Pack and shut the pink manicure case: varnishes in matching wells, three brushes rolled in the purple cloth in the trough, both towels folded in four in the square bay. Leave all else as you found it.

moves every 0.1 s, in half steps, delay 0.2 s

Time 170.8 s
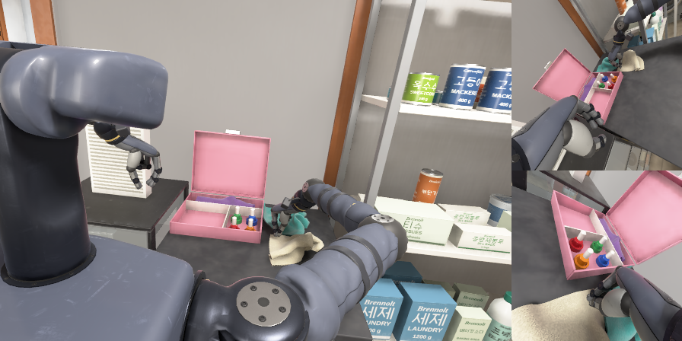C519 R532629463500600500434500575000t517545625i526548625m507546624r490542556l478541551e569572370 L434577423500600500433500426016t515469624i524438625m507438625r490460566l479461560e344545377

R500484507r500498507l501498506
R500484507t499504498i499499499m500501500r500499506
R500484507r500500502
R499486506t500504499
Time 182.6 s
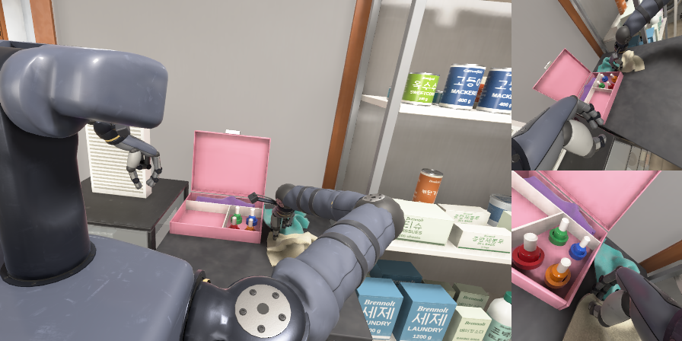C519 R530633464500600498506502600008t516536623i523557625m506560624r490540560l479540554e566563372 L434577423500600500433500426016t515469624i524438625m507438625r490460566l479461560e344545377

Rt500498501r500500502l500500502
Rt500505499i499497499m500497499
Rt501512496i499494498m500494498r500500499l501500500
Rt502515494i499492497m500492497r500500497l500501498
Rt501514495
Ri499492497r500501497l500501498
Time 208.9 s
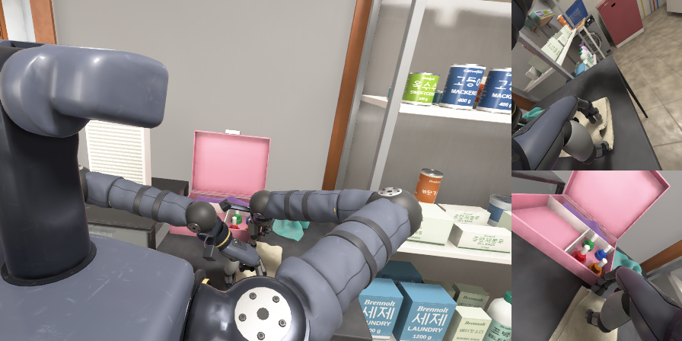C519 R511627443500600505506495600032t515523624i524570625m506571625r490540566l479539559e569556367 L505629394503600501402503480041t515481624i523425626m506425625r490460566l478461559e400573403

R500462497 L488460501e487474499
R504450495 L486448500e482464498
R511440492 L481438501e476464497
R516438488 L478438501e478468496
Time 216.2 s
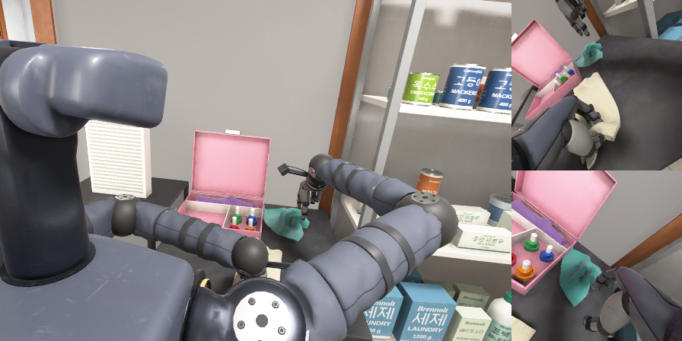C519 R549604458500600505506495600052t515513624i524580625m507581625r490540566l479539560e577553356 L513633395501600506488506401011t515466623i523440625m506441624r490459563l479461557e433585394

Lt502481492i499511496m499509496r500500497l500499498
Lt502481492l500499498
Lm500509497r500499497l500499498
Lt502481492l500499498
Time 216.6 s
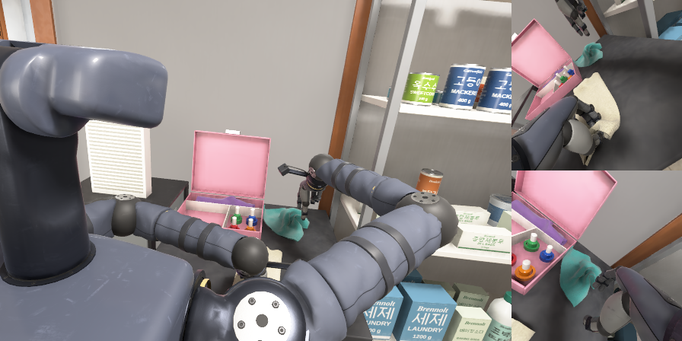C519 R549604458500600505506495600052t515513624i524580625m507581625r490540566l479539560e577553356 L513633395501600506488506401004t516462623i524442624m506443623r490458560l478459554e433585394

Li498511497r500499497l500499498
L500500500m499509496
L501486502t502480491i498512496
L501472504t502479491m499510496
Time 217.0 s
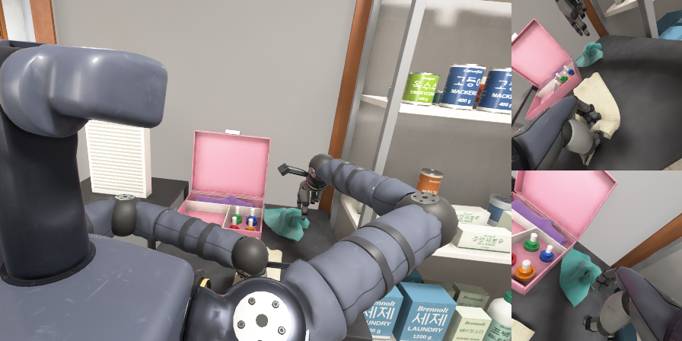C519 R548604458500600505506495600052t515513624i524580625m507581625r490540566l479539560e577553356 L513633395501600506488506401004t516462623i524442625m507444624r490457557l478458551e433585394

L500460507
L498456511e496468505
L499456516t502478491i497512496e495450506
Re502504499 L499456520e495444503
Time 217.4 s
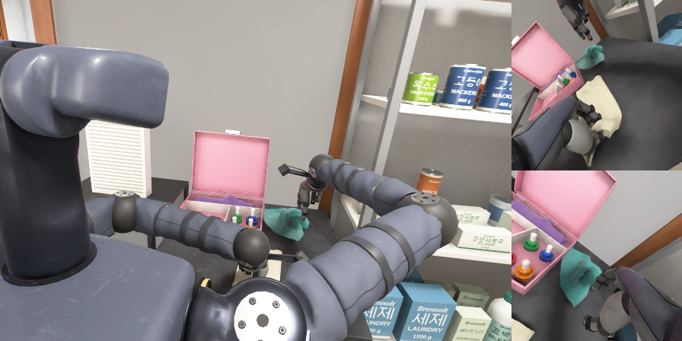C519 R549604458500600505506495600052t515513624i524580625m507581625r490540566l479539560e577554356 L513627396501600505488505401004t516462623i524443625m506445624r490457556l478458551e433580395

L501456522e494440502
L501456522i498512495m499510495e491448501
L499458523e493460500
L500468517e494468499
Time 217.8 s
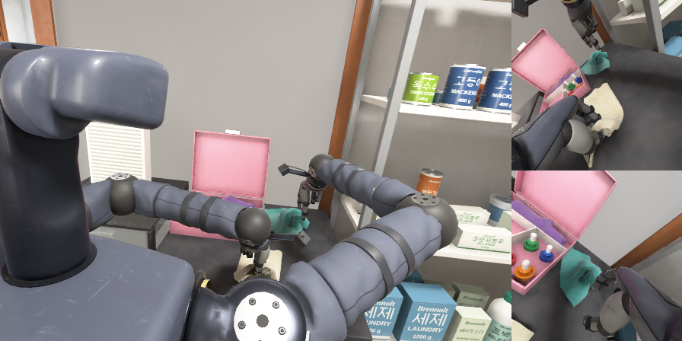C519 R549604458500600505507495600052t515513624i524580625m507581625r490540566l479539560e577554356 L513617401501600505488505401004t515462623i523443625m506445624r490457556l478458551e432568395

L499484508
L500496503
hold
hold
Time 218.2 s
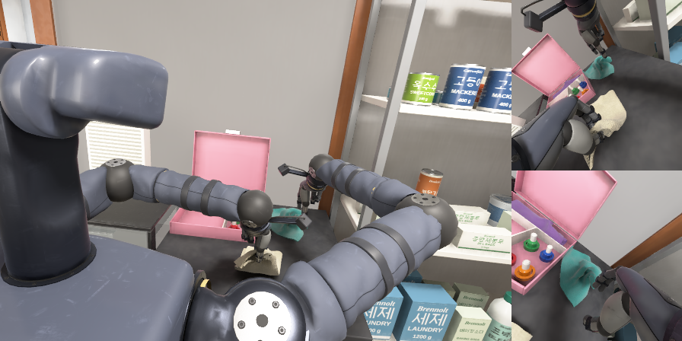C519 R549604458500600505506495600052t515513624i524580625m507581625r490540566l479539560e577554356 L513612404501600505488505401004t515462623i523443625m505445624r490457556l478458551e431564395

hold
L501482512
L501462526e495464496
L501448536e493446493
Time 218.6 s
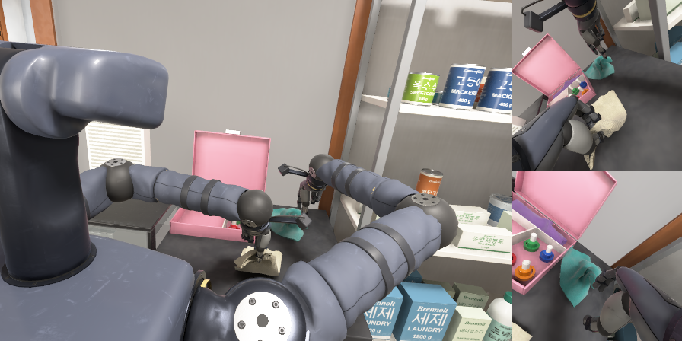C519 R549604458500600505506495600052t515513624i524580625m507581625r490540566l479539560e577554356 L513611404501600505488505401004t515463623i523443625m505445624r490457556l478458551e431564395

L500442539e493454493
L500442539e495464493
L500444539e495456489
L500444539e496458488
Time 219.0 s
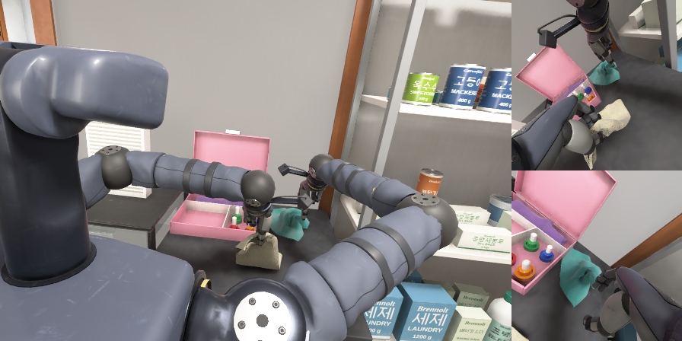C519 R549604458500600505506495600052t515513624i524580625m507581625r490540566l479539560e577554356 L514600412501600505488505401004t515463623i523443625m505445624r490457556l478458551e429554394

L499442537
L494444533
L490446531
L488448528503500500500e492468489
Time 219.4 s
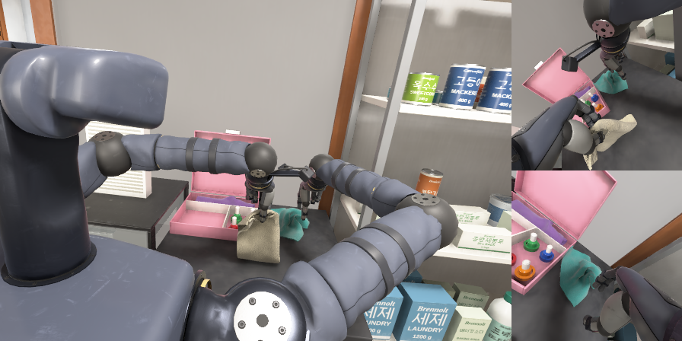C519 R549604458500600505506495600052t515513624i524580625m507581625r490540566l479539560e577554356 L514588420501600505488505401004t515463623i523443625m505445624r490457556l478458551e429547392

L486450525e490458485
L482452523e486466490
L476454524502500499500e483478497
L468464527e473486504
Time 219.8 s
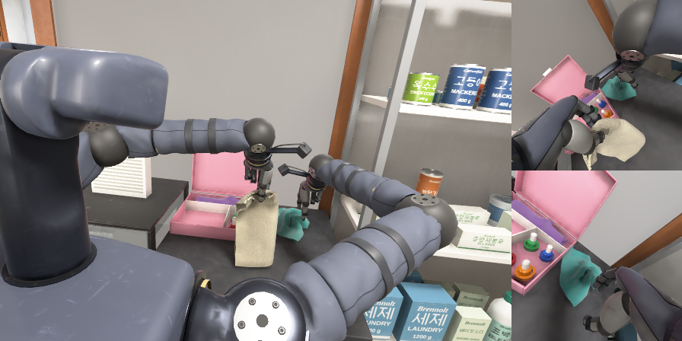C519 R549604458500600505507495600052t515513624i524580625m507581625r490540566l479539560e577554356 L511577426500600506488506401004t515462623i523443625m505445624r490457556l478458551e427540389

R498500501 L459474529502498499500
L454482528503498500500
L451488527
L450492526
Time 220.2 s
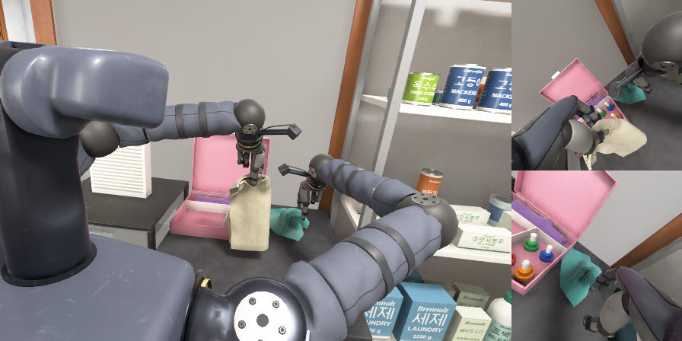C519 R549604458500600505506495600052t515513624i524580625m507581625r490540566l479539560e577554356 L504570432501600507489507401004t515462623i523443625m505445624r490457556l478458551e420538391

L450492526502500499500
L450492526
L450492526e455496505
L451492527501498502500
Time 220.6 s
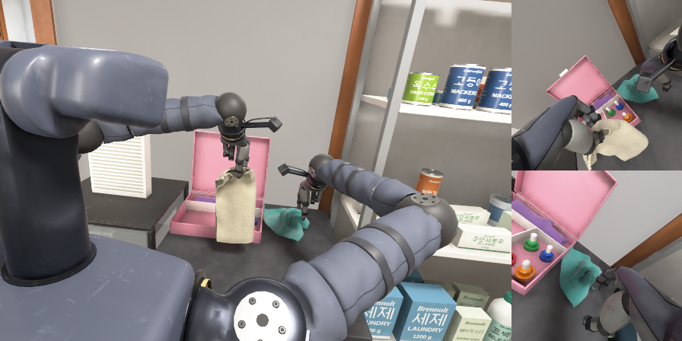C519 R549604458500600505506495600052t515513624i524580625m507581625r490540566l479539560e577554356 L493568438501600509489509401004t515462623i523443625m505445624r490457556l478458551e410538394

L450490526503498500500
L451492525
L457494523
L475496513
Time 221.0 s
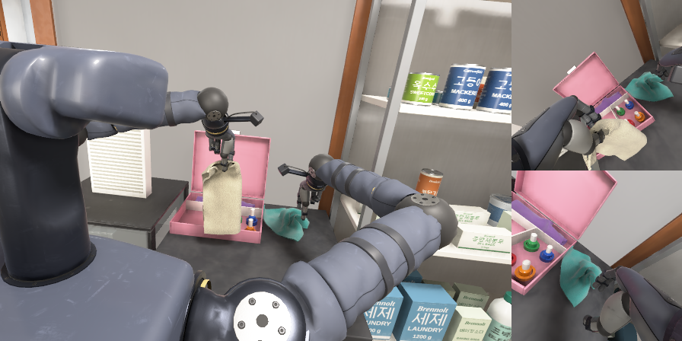C519 R549604458500600505506495600052t515513624i524580625m507581625r490540566l479539560e577554356 L482566444501599510489510401003t515462623i523443625m505445624r490457556l478458551e401538395

L492498503
hold
hold
hold
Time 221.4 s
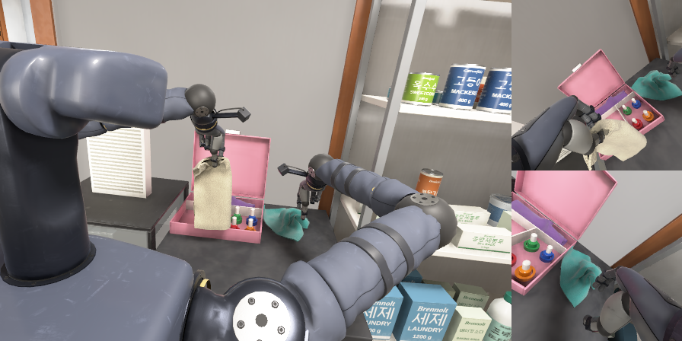C519 R548604458500600505506495600052t515513624i524580625m507581625r490540566l479539560e577554356 L478566446501600510489510401003t515462623i523443625m505445624r490457556l478458551e398538395

hold
hold
hold
hold
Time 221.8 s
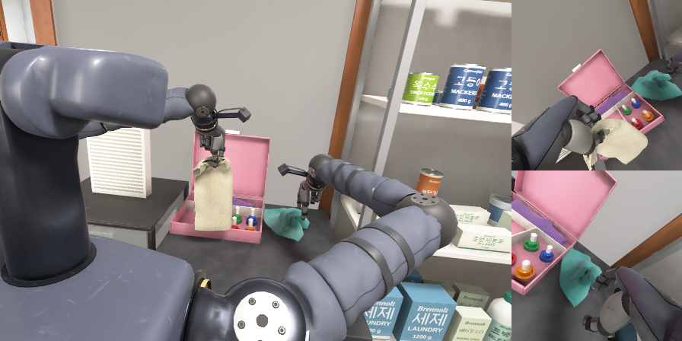C519 R548604458500600505506495600052t515513624i524580625m507581625r490540566l479539560e577554356 L478566446501600510490510401003t515462623i523443625m505445624r490457556l478458551e398538395

hold
hold
hold
hold
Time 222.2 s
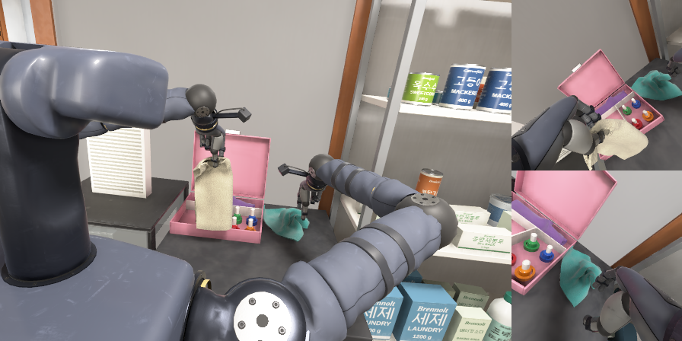C519 R548604458500600505506495600052t515513624i524580625m507581625r490540566l479539560e577554356 L478566446501600510490510401003t515462623i523443625m505445624r490457556l478458551e398538395

hold
hold
hold
hold
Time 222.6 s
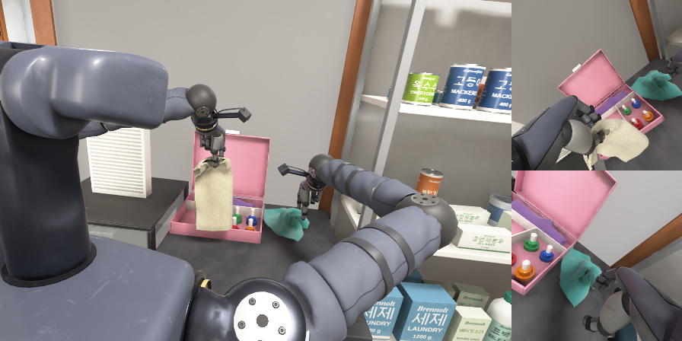C519 R549604458500600505506495600052t515513624i524580625m507581625r490540566l479539560e577554356 L478566446501600510490510401003t515462623i523443625m505445624r490457556l478458551e398538395

hold
L486498512
L474498526
L467498530
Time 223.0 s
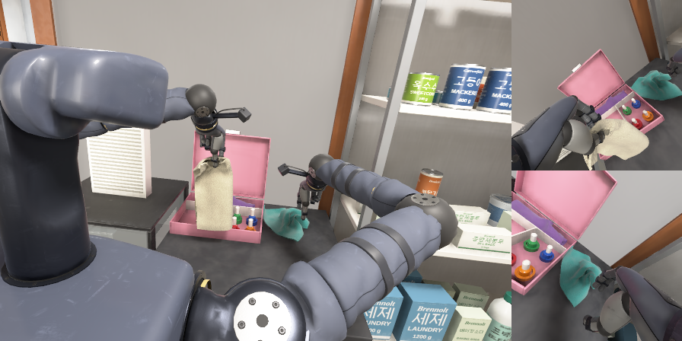C519 R549604458500600505506495600052t515513624i524580625m507581625r490540566l479539560e577554356 L478566446501600510489510401003t515462623i523443625m505445624r490457556l478458551e398538395

L466498531
L467498530
L467498530e480500499
L467498530
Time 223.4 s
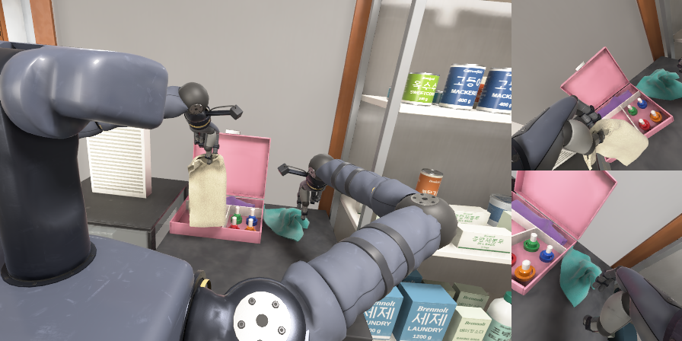C519 R548604458500600505506495600052t515513624i524580625m507581625r490540566l479539560e577554356 L471565453501600510490510401003t515462623i523443625m505445624r490457556l478458551e393540396

L470498531
L479504529502498499500
L489510530
L495514528503500500500
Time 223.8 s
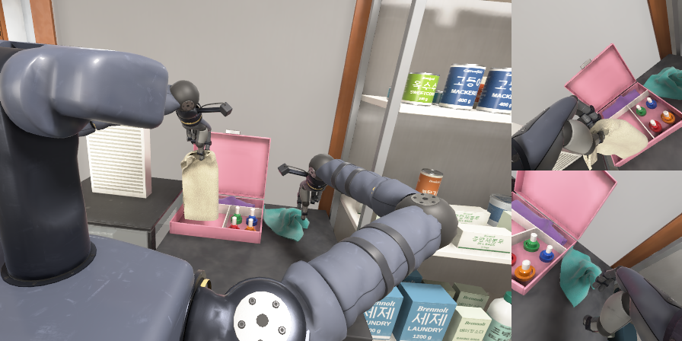C519 R548604458500600505506495600052t515513624i524580625m507581625r490540566l479539560e577554356 L464565460501600510490510401003t515462623i523443625m505445624r490457556l478458551e390541396

L500516527
L502516523503500500500
L499520520
L498524511502500499500
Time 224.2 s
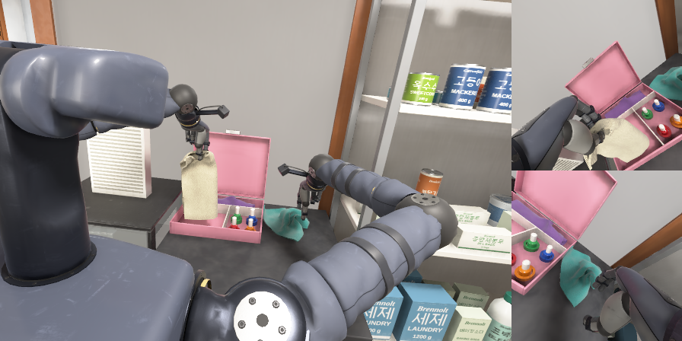C519 R549604458500600505506495600052t515513624i524580625m507581625r490540566l479539560e577554356 L463568466501599511490511401003t515462623i523443625m505445624r490457556l478458551e392544397

L499526506502500499500
L498524501
L500526500503500500500
L500526503
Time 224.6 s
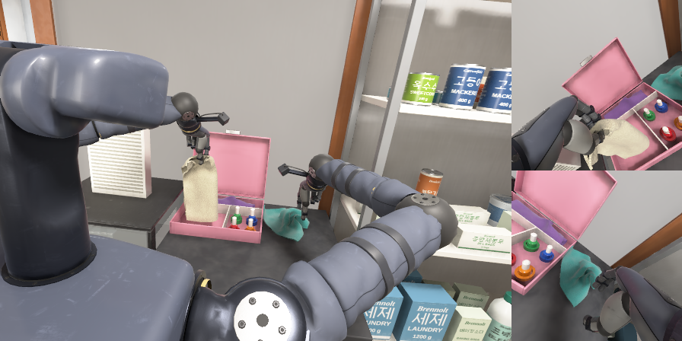C519 R548604458500600505506495600052t515513624i524580625m507581625r490540566l479539560e577554356 L463573468501599512490512401003t515462623i523443625m505445624r490457556l478458551e391547398

L502528506502500499500
L500528514502500499500e500510503
L501528522503500500500
L501526526504500499500
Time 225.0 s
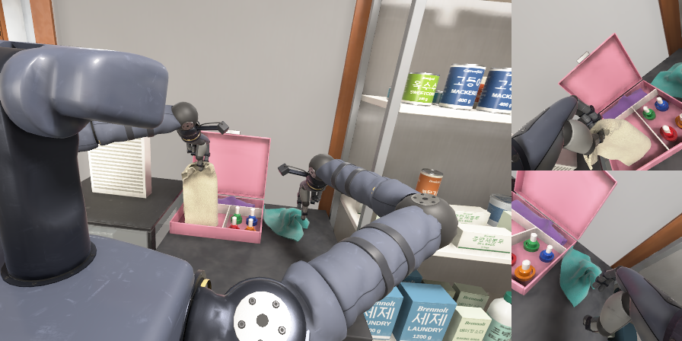C519 R549604458500600505506495600052t515513624i524580625m507581625r490540566l479539560e577554356 L464579469502599514490514401003t515462623i523443625m505445624r490457556l478458551e390549399

L502526528504500499500
L501526529504500499500
L502528528504500499500
L501528529504500499500
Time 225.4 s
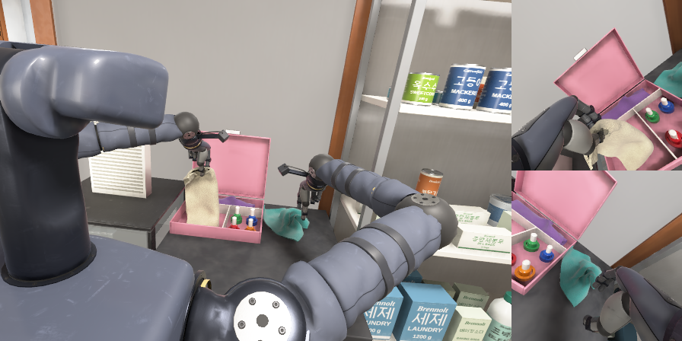C519 R549604458500600505506495600052t515513624i524580625m507581625r490540566l479539560e577554356 L464585475502599516490516402003t515462623i523443625m505445624r490457556l478458551e392553400

L502528528
L501526526504500499500
L501528526
L501530526504500499500
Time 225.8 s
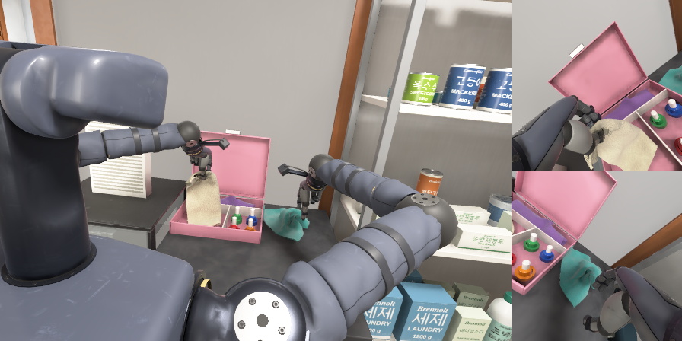C519 R548604458500600505506495600052t515513624i524580625m507581625r490540566l479539560e577554356 L464591481502598518490519402003t515462623i523443625m505445624r490457556l478458551e395557401

L503530525
L500530524
L500528524504500499500
L500530524e517514503
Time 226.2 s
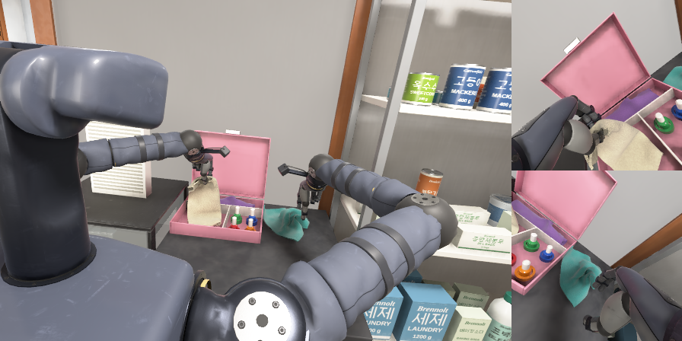C519 R548604458500600505506495600052t515513624i524580625m507581625r490540566l479539560e577554356 L465598487502598521490521403003t515462623i523443625m505445624r490457556l478458551e398562402

L503530525504500499500e517514500
L503528525
L502528523
L500516514
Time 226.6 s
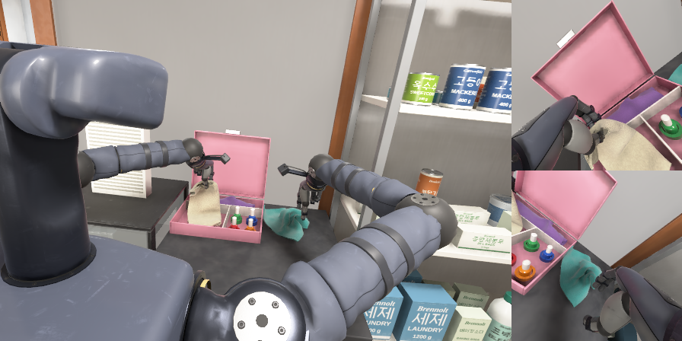C519 R548604458500600505506495600052t515513624i524580625m507581625r490540566l479539560e577554356 L465604493503597523490523403003t515462623i523443625m505445624r490457556l478458551e402566403

hold
L499498498503500500500
hold
hold
